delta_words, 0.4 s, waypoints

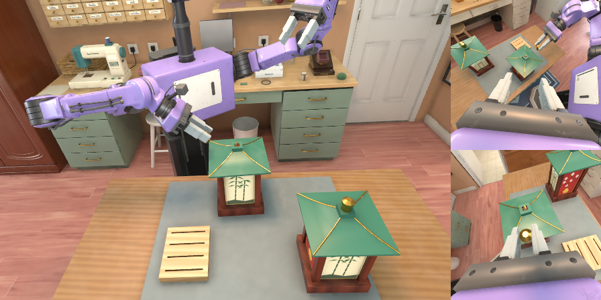R -86 453 668, 76 65 -7, -9 0 -100, 26. L 175 244 802, -54 71 -46, -65 0 76, 56. Base. Camera 733, -4 61 79, 100 7 0

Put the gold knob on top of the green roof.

R right 85 up 10 near 12 cw 11 tipright 1 close 25 L right 0 B500500500
